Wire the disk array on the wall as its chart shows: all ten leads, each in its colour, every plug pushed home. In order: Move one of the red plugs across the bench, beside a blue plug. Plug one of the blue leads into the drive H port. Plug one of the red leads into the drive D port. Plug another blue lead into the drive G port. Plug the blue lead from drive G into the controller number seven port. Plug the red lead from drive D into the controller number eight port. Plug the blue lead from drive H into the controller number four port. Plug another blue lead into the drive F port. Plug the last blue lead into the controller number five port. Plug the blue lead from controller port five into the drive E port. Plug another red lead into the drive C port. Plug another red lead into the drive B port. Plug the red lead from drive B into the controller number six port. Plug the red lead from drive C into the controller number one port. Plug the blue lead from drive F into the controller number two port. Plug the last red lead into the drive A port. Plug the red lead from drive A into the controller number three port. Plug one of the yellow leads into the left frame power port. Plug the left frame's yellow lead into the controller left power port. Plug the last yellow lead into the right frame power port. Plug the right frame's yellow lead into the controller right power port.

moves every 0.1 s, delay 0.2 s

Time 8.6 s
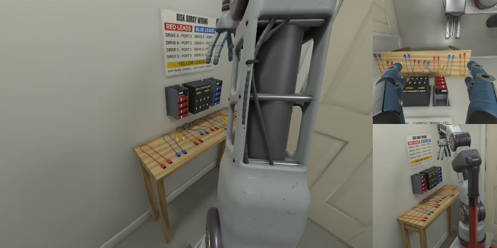C530 R540509400500600500424500435126t518426647i518574647m482574647r482426647e530476311

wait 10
R500497500
R501490499e502492499
R501482499e503484499
R501475498e504479500
R500475500e504481502
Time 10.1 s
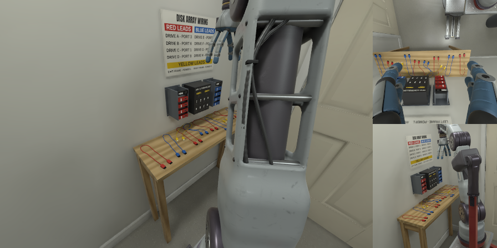C530 R540508400500600500424500435126t518426647i518574647m482574647r482426647e530476312

R500476500e504482501
R499481501e504482501
R499487501e504482499
R499495501
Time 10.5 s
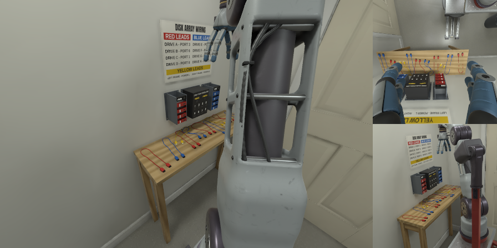C530 R538507403500600500424500435126t518426647i518574647m482574647r482426647e530477315

R499499501
hold
hold
hold
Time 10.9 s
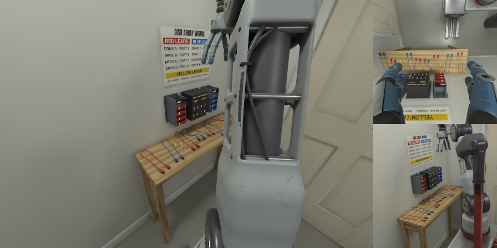C530 R537509404500600500424500435126t518426647i518574647m482574647r482426647e529478316

B502500497
B508500487
B519500470
B530500452
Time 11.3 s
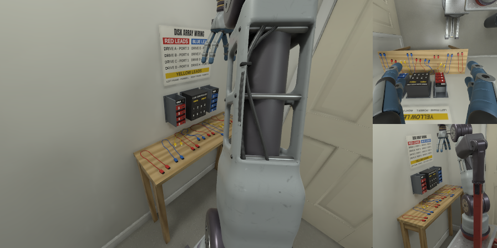C530 R537508404500600500424500435126t518426647i518574647m482574647r482426647e529478316

B539502439
B543504432
B544505431
B541507435
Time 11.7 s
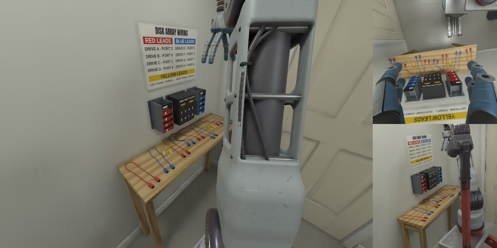C530 R537509404500600500424500435126t518426647i518574647m482574647r482426647e530478316

B534508445
B525507459
B513504477
hold
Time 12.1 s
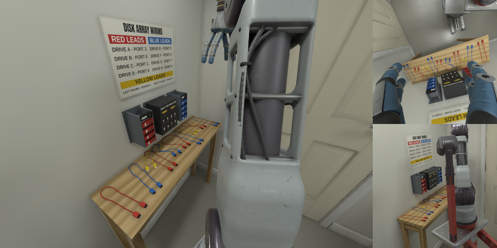C530 R537509404500600500424500435126t518426647i518574647m482574647r482426647e529478315

hold
hold
hold
hold
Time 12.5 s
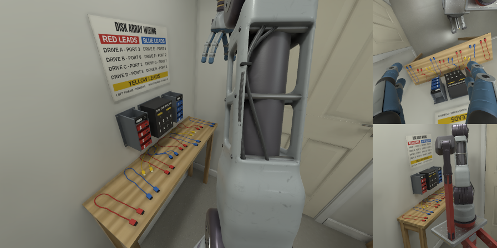C530 R537509404500600500424500435126t518426647i518574647m482574647r482426647e529478316

B500500499
B496499491
B490496475
B484493457
B479492442
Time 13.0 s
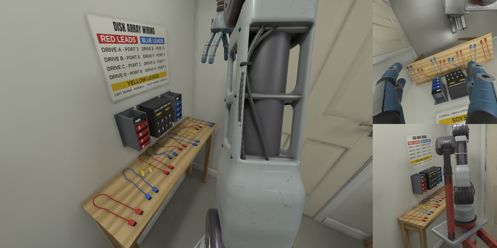C530 R537508404500600500424500435126t518426647i518574647m482574647r482426647e530478316

B475490434
B474487430
B476486433
B480488441
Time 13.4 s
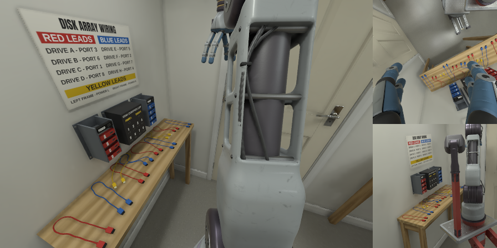C530 R537509404500600500424500435126t518426647i518574647m482574647r482426647e529478316

B485490455
B491493471
hold
hold
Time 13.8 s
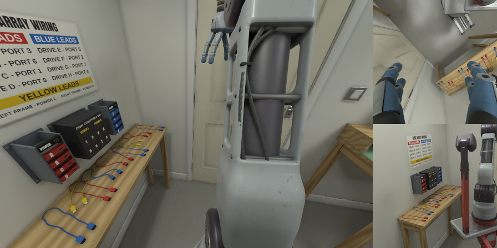C530 R537509404500600500424500435126t518426647i518574647m482574647r482426647e529478316

hold
hold
hold
R496505498500502500500t500502500i500498500m500498500r500502500
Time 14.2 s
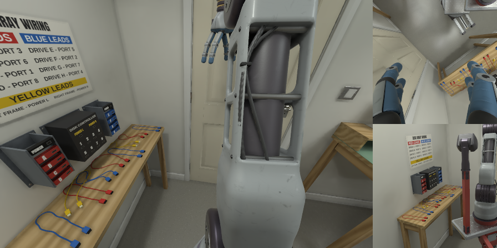C530 R537509404500600500424500435126t518426647i518574647m482574647r482426647e529478316

R490511496500505500500t500506500i500494500m500494500r500506500
R481520492499510499500t500509500i500491500m500491500r500509500
R473529489499515499500t500510500i500490500m500490500r500510500
R465537485499519499500t500509500i500490500m500490500r500510500
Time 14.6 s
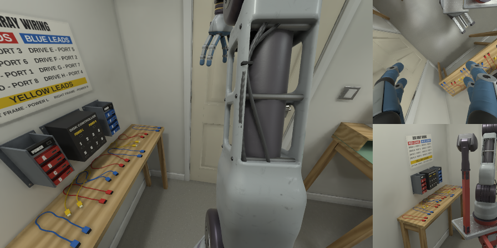C530 R531515402501600499418500443115t518434647i518566647m482566647r482434647e528476312

R461542483499521500500t500507500i500490500m500490500r500510500
R458545483498522500500t500506500i500490500m500490500r500510500
R458545483498522500500t500505500i500489500m500489500r500511500
R458545483498522500500t500506499i500489499m500489499r500511499
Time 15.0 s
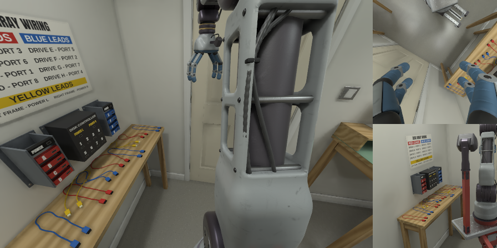C530 R517530396501600497406500467096t518443647i518555647m482555647r482445647e524474304

R459544483498523500500t500507500i500489495m500489495r500511495
R458544484498523500500t500508500i500489491m500489491r500511491
R458545484498522501500t500508498i500490487m500490487r500510487
R458545484499522501500t500509494i500491488m500491488r500510488
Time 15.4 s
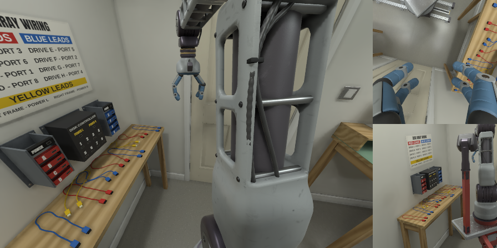C530 R500549390501600494400501499072t518452647i518539642m482539642r482460642e520473302

R459545485499523501500t500509491i500491493m500491493r500509493
R459544485498523501500t500509488i500490497m500490497r500510497
R459544485498522501500t500509489i500490499m500490499r500510499
R458545486498522501500t500509494i500495500m500495500r500505500
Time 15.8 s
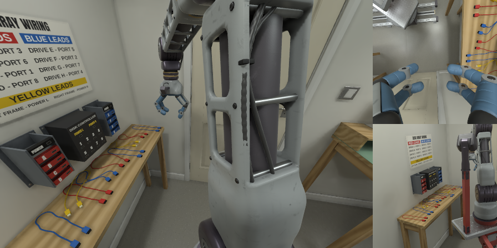C530 R482567383498600492405500531047t518464637i518528631m482528631r482473631e515474304

R458545486499522502500t500507498i500495500m500495500r500505500
R459545486499523502500t500506500i500496500m500496500r500504500
R460544486499523502500t500505500i500496500m500496500
R460545487499522502500t500507500
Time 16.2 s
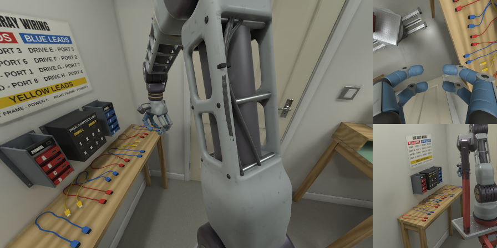C530 R465586377494599491419500559030t518474631i518520631m482520631r482480631e507477310

R459544487499522502500
R460544487499522502500t500500499
R460545487499523502500t500503498i500492497m500492497r500508497
R460545487499523503500t500501500i500500499m500500499r500501500
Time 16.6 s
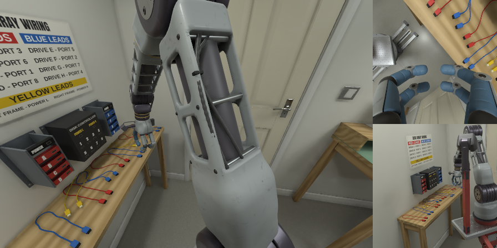C530 R448605372490599492442501581022t518480631i518518631m482518631r482482630e496483316

R461544486499522503500t500503500i500498499m500498499r500502499
R466538481500522503500t500501501i500504502m500504502r500496502
R471531474500522503500r500497501
R479520463500522503500i500502501m500502501
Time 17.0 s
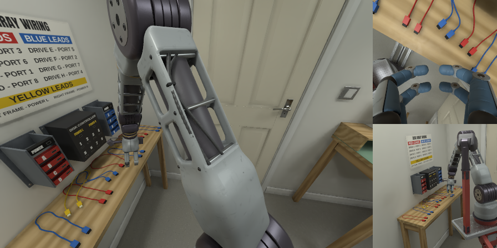C530 R432623366485599495471500596017t518482630i518516630m482516630r482485630e484490321

R486513455500522504500
R491506448500522505500
R493506448500520504500
R493509454500516503500
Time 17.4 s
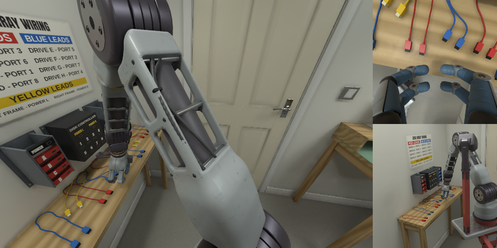C530 R425629348479598501502500600019t518482631i518518631m482518631r482482631e478489313

R491513464500512502500
R492513477500507501500
R493511487
R496507495
